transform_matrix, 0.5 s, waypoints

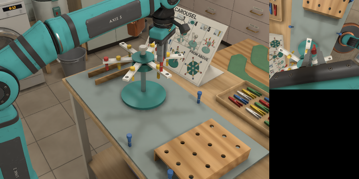R 610 179 294, -1 0 -100, -72 -70 0, 17. Camera 297 -625 807, 20 77 -61, 96 -27 -3
matrix: 0.697 -0.717 -0.005 0.610 -0.717 -0.697 -0.001 0.179 -0.003 0.004 -1.000 0.294; gripper: 0.017

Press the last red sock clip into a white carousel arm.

matrix: 0.692 -0.722 0.001 0.635 -0.721 -0.692 -0.004 0.184 0.003 0.002 -1.000 0.281; gripper: 0.000
